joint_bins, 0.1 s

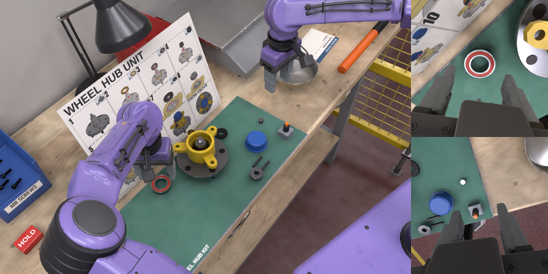R joints 119 39 60 89 -38 -97 64, 551 -207 159, 0 0 -100, 13 -99 0, 49. L joints 119 28 46 88 -40 -75 26, 557 173 73, 0 -1 -100, -62 -79 0, 67. Torso joints 790. Base. Camera 40 319 888, 52 -30 -80, -57 -82 -7

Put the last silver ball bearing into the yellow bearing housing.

128 128 128 128 128 128 128 133 123 126 126 127 124 134 127 181 128 128 128 128
